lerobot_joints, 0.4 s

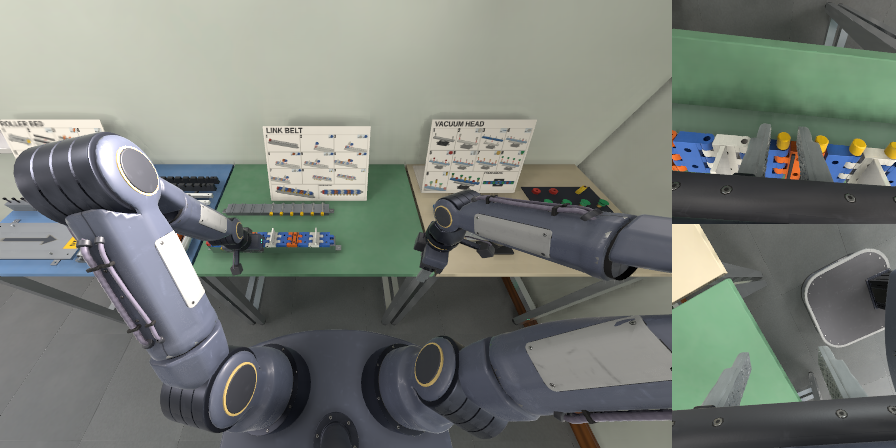R joints 25 5 30 127 -28 54 -46, 321 -233 191, 0 0 -100, -93 37 0, 67. L joints -7 33 -26 121 -11 5 -4, 447 280 63, 33 0 -94, -1 100 0, 26. Torso joints 584. Base. Head 0 53. Camera 47 0 740, 60 0 -80, 0 -100 0
{"right_j1.pos": 25.5, "right_j2.pos": 5.0, "right_j3.pos": 30.3, "right_j4.pos": 126.8, "right_j5.pos": -28.4, "right_j6.pos": 54.4, "right_j7.pos": -45.7, "right_grip.pos": 61, "left_j1.pos": -7.3, "left_j2.pos": 33.3, "left_j3.pos": -25.7, "left_j4.pos": 121.0, "left_j5.pos": -11.0, "left_j6.pos": 4.6, "left_j7.pos": -3.7, "left_grip.pos": 23, "t1.pos": 584.5, "forward.pos": 0.0, "left.pos": 0.0, "turn_left.pos": 0.0, "pan.pos": 0.0, "tilt.pos": 53.0}

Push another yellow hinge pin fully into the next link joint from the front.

{"right_j1.pos": 25.5, "right_j2.pos": 5.0, "right_j3.pos": 30.3, "right_j4.pos": 126.7, "right_j5.pos": -28.4, "right_j6.pos": 54.4, "right_j7.pos": -45.7, "right_grip.pos": 61, "left_j1.pos": -12.2, "left_j2.pos": 27.5, "left_j3.pos": -28.6, "left_j4.pos": 120.8, "left_j5.pos": -11.3, "left_j6.pos": 10.8, "left_j7.pos": -3.0, "left_grip.pos": 23, "t1.pos": 584.4, "forward.pos": -0.1, "left.pos": 0.0, "turn_left.pos": 0.0, "pan.pos": 0.2, "tilt.pos": 52.9}
